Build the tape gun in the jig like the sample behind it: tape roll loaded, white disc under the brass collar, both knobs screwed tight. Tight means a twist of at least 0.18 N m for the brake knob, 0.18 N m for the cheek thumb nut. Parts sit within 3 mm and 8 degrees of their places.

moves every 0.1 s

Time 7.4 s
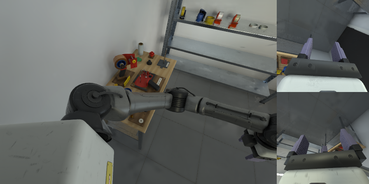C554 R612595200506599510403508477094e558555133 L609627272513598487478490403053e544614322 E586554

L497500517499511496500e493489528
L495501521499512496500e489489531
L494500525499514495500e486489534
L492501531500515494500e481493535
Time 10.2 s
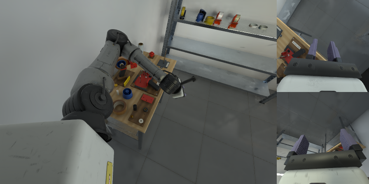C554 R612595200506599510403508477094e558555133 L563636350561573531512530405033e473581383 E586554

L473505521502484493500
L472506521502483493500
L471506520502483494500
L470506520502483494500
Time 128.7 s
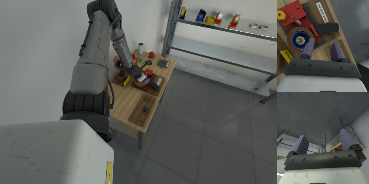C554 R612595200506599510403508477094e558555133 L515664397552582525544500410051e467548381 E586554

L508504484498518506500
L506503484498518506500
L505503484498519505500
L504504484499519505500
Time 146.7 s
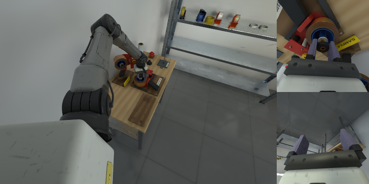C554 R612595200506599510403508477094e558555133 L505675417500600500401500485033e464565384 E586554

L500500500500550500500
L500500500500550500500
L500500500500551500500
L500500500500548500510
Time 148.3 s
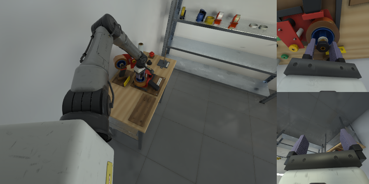C554 R613594199506599510403508475094e560554130 L502674413500600500437499422043e462564379 E586554

L500500500501449500500
L500500500501450500500
L500500500500450500500
L500500500500450500500
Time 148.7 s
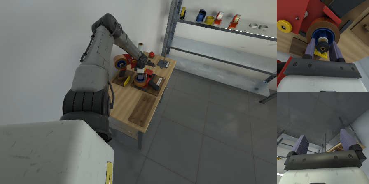C554 R612595200506599510403508477094e558555133 L505675417499600500505500400043e465565384 E586554

L500500500500450500500
L500500500500450500500
L500499500500449500500
L500499500500452500460
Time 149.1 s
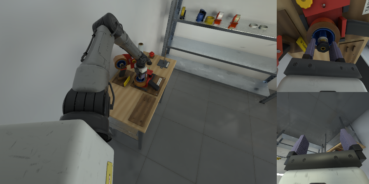C554 R612595200506599510403508477094e558555133 L505674417500600500571500430043e466564384 E586554

L500500500500468500460
L500501500500486500460
L500500500500496500462
L500500500
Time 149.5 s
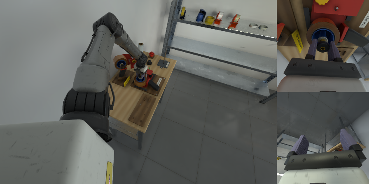C554 R612595200506599510403508477094e558555133 L505675417500600500584500446034e467564384 E586554

hold
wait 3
L500500500500520500500
L500500500500541500500
L500500500500550500500
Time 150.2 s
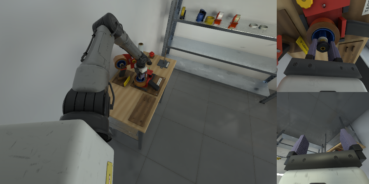C554 R612595200506599510403508477094e558555133 L505675417500600500558500419034e466564384 E586554

L500500500500550500500
L500500500500551500500
L500500500500551500500
L500500500500550500500
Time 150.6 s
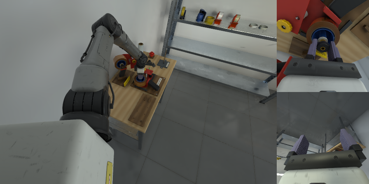C554 R612595200506599510403508477094e558555133 L505675417499600500488500401034e465565384 E586554

L500500500500550500500
L500500500500550500500
L500500500500550500500
L500500500500550500500
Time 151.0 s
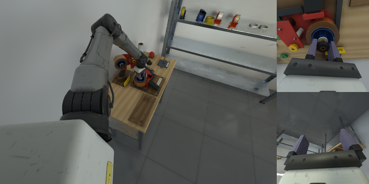C554 R612595200506599510403508477094e558555133 L505675417500600500424500435034e465565384 E586554

L500500500500551500500
L500500500500551500500
L500500500500551500500
L500500500500550500500
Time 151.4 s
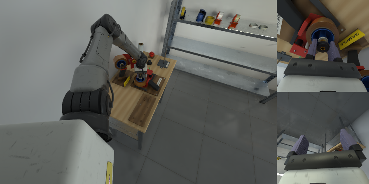C554 R612595200506599510403508477094e558555133 L505675417500600500400500504034e464566384 E586554

L500500500500550500500
L500500500500551500500
L500500500500547500510
L500500500500532500509
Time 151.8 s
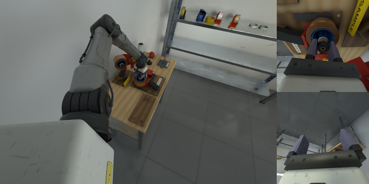C554 R612595200506599510403508477094e558555133 L505675417500600500426500567034e463566384 E586554

L500500500500512500500
L500500500500484500500
L500500500500462500500
L500500501500452500500
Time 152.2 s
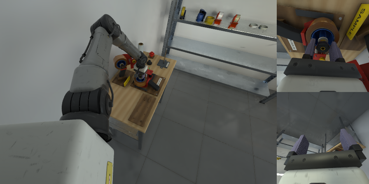C554 R612595200506599510403508477094e558555133 L505675417500600500409500542043e464566384 E586554

L500500501500449500500
L500500500500449500500
L500500499500450500500
L500500500500450500500
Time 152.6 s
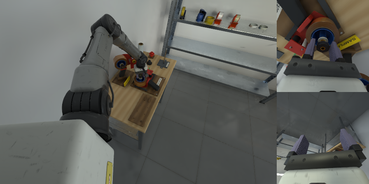C554 R612595200506599510403508477094e558555133 L505675417500600500405500469043e464566384 E586554

L500500500500450500500
L500500500500450500500
L500500500500450500500
L500500500500450499500
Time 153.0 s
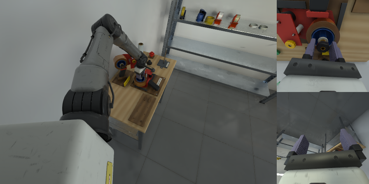C554 R612595200506599510403508477094e558555133 L505675417500600500451500413043e465565384 E586554

L500500500500450500500
L500500500500450500500
L500500500500450500500
L500500500500450500500
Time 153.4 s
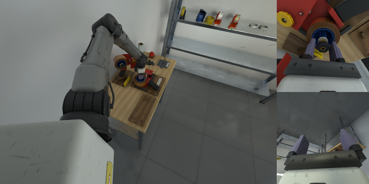C554 R612595200506599510403508477094e558555133 L505675417500600500522500402043e466565384 E586554

L500500500500449500500
L500500500500449500500
L500500500500453500460
L500499500500469500460
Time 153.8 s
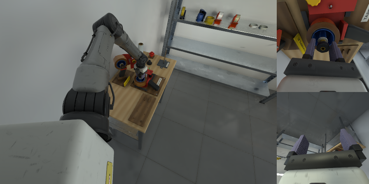C554 R612595200506599510403508477094e558555133 L505675417500600500580500440043e467564384 E586554

L500500500500485500460
hold
L500500500500499500460
hold
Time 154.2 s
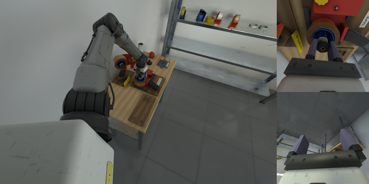C554 R612595200506599510403508477094e558555133 L505675417500600500584500446034e467564384 E586554

hold
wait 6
L499499500500521500500
L499499500500541500500
L499499500500549500500
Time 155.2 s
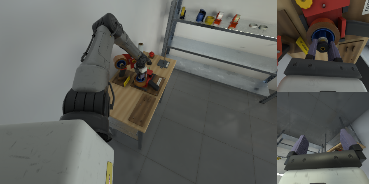C554 R612595200506599510403508477094e558555133 L505675417500600500558500418034e466564384 E586554

L499499501500550500500
L499499501500551500500
L499500501501551500500
L499500501501550500500
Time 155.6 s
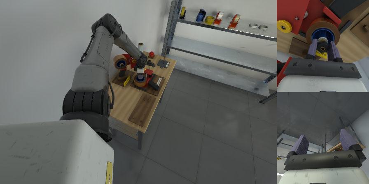C554 R612595200506599510403508477094e558555133 L505675417500600500487500401034e465565384 E586554

L499500501500550500500
L499500501500550500500
L499500501501550500500
L499500501501550500500
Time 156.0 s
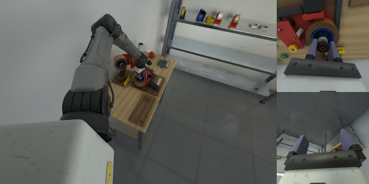C554 R612595200506599510403508477094e558555133 L505675417500600500424500435034e465565384 E586554

L499500501500551500500
L499500501500551500500
L499500501500550500500
L499500501500550500500
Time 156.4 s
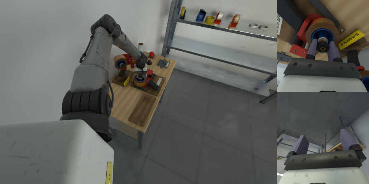C554 R612595200506599510403508477094e558555133 L505675417500600500400500504034e464566384 E586554

L499500501500550500500
L499500501500550500500
L499500501500547500510
L500500501500532500500
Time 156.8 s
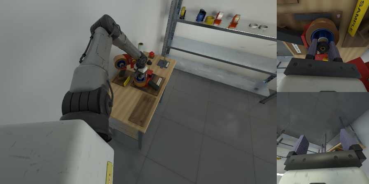C554 R612595200506599510403508477094e558555133 L505675417500600500426500567034e463566384 E586554

L500500501500511500500
L500499501500482500500
L500499501500457500500
L500500500500445500500
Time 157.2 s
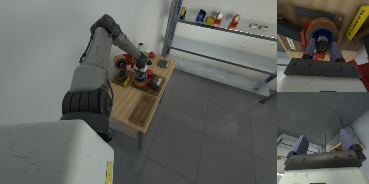C554 R613594199506599510403508475094e560554130 L502674413500600500407500536044e461565379 E586554

L500501500500443499500
L500500500500444499500
L500499500500444500500
L500500500500443500500
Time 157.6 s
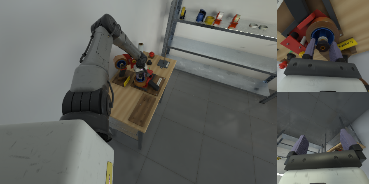C554 R613594199506599510403508475094e560554130 L502674413500600500411500455044e462564379 E586554

L500501500500443500500
L500500500500444500500
L500500500500444500500
L500500500500443500500
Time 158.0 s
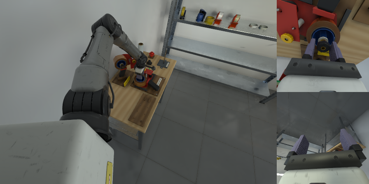C554 R613594199506599510403508475094e560554130 L502674413500600500474500403044e463564379 E586554

L500500500500443500500
L500499500500444500500
L500500500500444500500
L500500500500444500500
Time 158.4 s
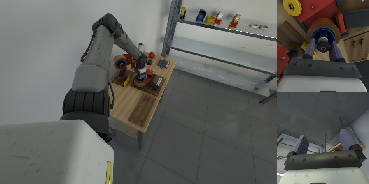C554 R613594199506599510403508475094e560554130 L502674413500600500554500416044e464564379 E586554

L500500500500447500460
L500500500500464500460
L500500500500483500460
hold
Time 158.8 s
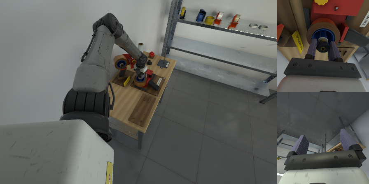C554 R612595200506599510403508477094e558555133 L505675417500600500584500445034e467564384 E586554

L500500500500499500465
hold
hold
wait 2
L499500500500524500500
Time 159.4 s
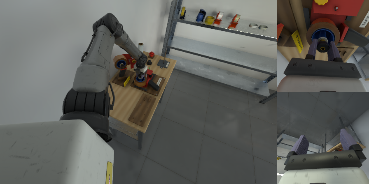C554 R612595200506599510403508477094e558555133 L505675417500600500582500443033e467564384 E586554

L499500500500547500500
L499500500500556500500
L499500500500556500500
L499500501500556500500
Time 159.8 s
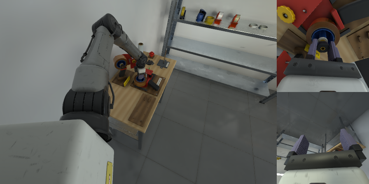C554 R612595200506599510403508477094e558555133 L505675417500600500514500401033e466565384 E586554

L499500501500556500500
L499500501500557500500
L499500501500557500500
L499500501500556500500
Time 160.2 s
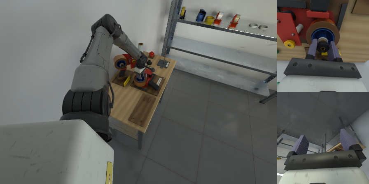C554 R612595200506599510403508477094e558555133 L505675417500600500436500423033e465566384 E586554

L499500501500557500500
L499500501500557500500
L499500501500556500500
L499500501500556500500
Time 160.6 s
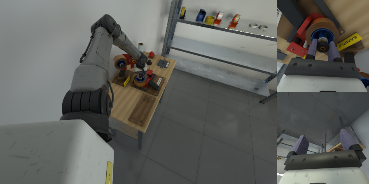C554 R612595200506599510403508477094e558555133 L505675417500600500400500495033e464566384 E586554

L499500501500557500500
L499500501500557500500
L499500501500553500510
L500500501500535500500
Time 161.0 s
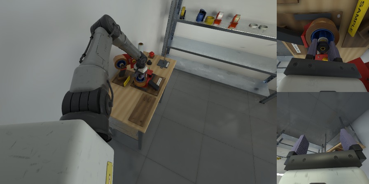C554 R612595200506599510403508477094e558555133 L505675417500600500426500567033e463566384 E586554

L500500501500516500500
L500500501500505500500
hold
hold
hold
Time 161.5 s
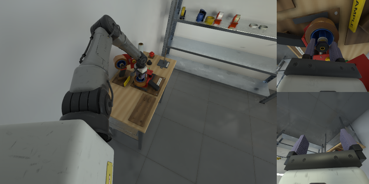C554 R613594198506599510403508475094e560554130 L502674413500600500430500571043e461565379 E586554

hold
L500500499500479500500
L499500499500458500500
L499499499500450500500
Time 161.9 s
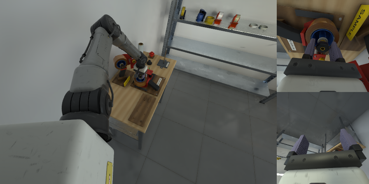C554 R612595200506599510403508477094e558555133 L505675417500600500409500541043e464566384 E586554

L500499500500449500500
L500500500500449500500
L500501500500449500500
L500500500500449500500
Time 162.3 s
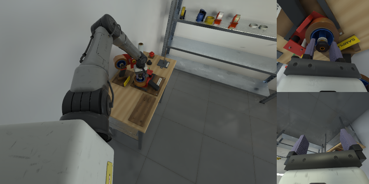C554 R612595200506599510403508477094e558555133 L504675417499600500405499467043e464566384 E586554

L500500500500449500500
L501500500500449500500
L500500500500449500500
L500500500501449500500
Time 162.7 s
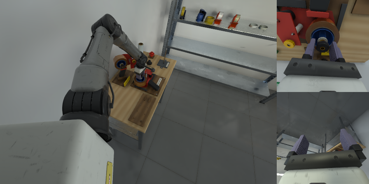C554 R612595200506599510403508477094e558555133 L505675417500600500453500412043e465565384 E586554

L500500500501449500500
L500500500500449500500
L500500500500449500500
L500500500500450500500
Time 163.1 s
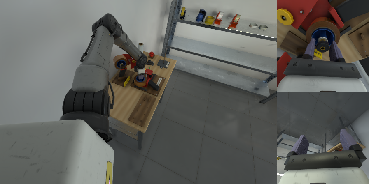C554 R612595200506599510403508477094e558555133 L505675417499600500526500404043e466565384 E586554

L500500500500450500500
L500499500500449500500
L500499500500452500500
L500500500500470500500
